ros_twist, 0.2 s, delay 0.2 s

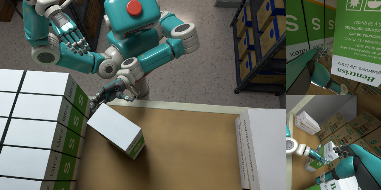R 83 -204 257, 45 0 -89, 89 0 45, 63, tips 10 -8 81, 14 69 82, 3 70 83, -8 70 80, -19 69 68. L 248 -240 177, 77 -37 51, 38 92 9, 63, tips 10 22 72, 14 -88 70, 3 -85 73, -8 -85 71, -20 -80 59. Camera 461 -274 731, -32 20 -93, 64 77 -5

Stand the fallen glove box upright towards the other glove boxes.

right_twist: {linear: {x: -0.001, y: -0.002, z: 0.000}, angular: {x: 0.00, y: 0.00, z: 0.00}}
right_gripper: {position: 0.063}
right_thumb: {thumb_x: 0.000, thumb_y: 0.000, thumb_z: 0.000}
right_index: {index_x: 0.000, index_y: 0.000, index_z: 0.000}
right_middle: {middle_x: 0.000, middle_y: 0.000, middle_z: 0.000}
right_ring: {ring_x: 0.000, ring_y: 0.000, ring_z: 0.000}
right_little: {little_x: 0.000, little_y: 0.000, little_z: 0.000}
left_twist: {linear: {x: -0.044, y: 0.113, z: 0.024}, angular: {x: 0.00, y: 0.00, z: 0.00}}
left_gripper: {position: 0.063}
left_thumb: {thumb_x: 0.000, thumb_y: 0.000, thumb_z: 0.000}
left_index: {index_x: 0.000, index_y: 0.000, index_z: 0.000}
left_middle: {middle_x: 0.000, middle_y: 0.000, middle_z: 0.000}
left_ring: {ring_x: 0.000, ring_y: 0.000, ring_z: 0.000}
left_little: {little_x: 0.000, little_y: 0.000, little_z: 0.000}
